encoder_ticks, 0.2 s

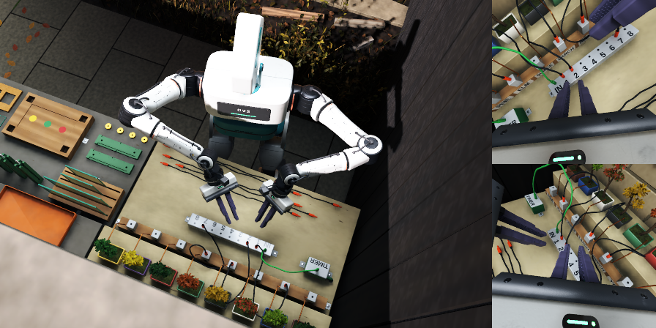R joints 123 26 -113 110 80 -43 55, 535 18 195, 55 41 -73, 61 -79 1, 19. L joints 106 51 -100 119 78 -61 30, 513 127 133, 47 -28 -83, -66 -74 -12, 19. Torso joints 302. Base. Camera 990 117 1793, -39 -5 -92, -15 99 2
3450,2349,757,3297,2957,1555,2677,19,3249,2625,913,3399,2935,1354,2384,19,302,0,0,2048

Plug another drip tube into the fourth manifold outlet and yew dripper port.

3503,2338,798,3314,3104,1466,2591,19,3302,2597,922,3383,3026,1259,2299,19,301,0,0,2048
